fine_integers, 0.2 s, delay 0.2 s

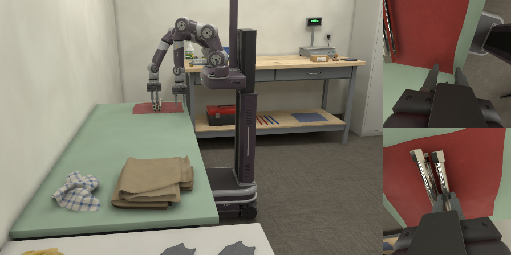R 467 2 196, 1 0 -100, 100 1 1, 18. L 297 104 193, 0 0 -100, -100 -3 0, 41. Base. Camera 301 2228 759, -3 -95 -32, -100 4 -2
46704,244,19608,22096,22271,163,1812,29698,10393,19312,-22567,21849,60,4099,0,0,0

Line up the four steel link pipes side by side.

46737,270,19639,22035,22341,145,2812,29690,10383,19310,-22567,21848,59,4099,-4,-17,0
